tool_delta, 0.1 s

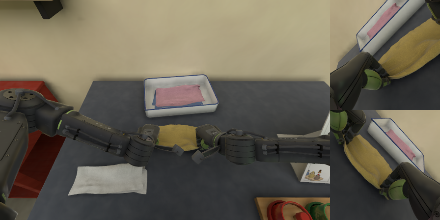R 135 540 274, -2 100 6, -31 -6 95, 0, tips 13 37 126, 17 49 125, 5 48 126, -13 47 122, -28 49 109. L -42 552 288, 0 100 8, -9 8 -99, 0, tips 14 -37 126, 17 -51 126, 4 -51 126, -13 -47 121, -28 -49 109. Base. Head 0 50. Camera 570, 0 77 64, 100 0 0

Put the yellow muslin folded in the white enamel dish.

R498503492t504527490i502487495m500493496r500501500l500501500 L498500492500500500500t504474490i502515494m500508496r500500500l500500500 B500500500
